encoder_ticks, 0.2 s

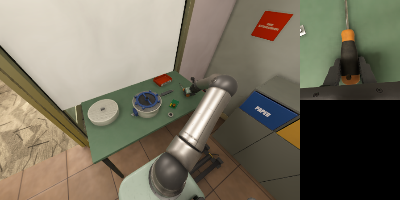R joints 74 59 25 79 0 22 -46, 470 -559 17, 48 -16 -86, -32 -95 0, 32. Torso joints 511. Base. Camera 2 110 723, 59 -34 -73, -50 -86 0
2885,2720,2331,2951,2049,2299,1526,32,511,0,0,2048

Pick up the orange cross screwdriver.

2880,2693,2327,2955,2049,2326,1534,26,511,0,0,2048
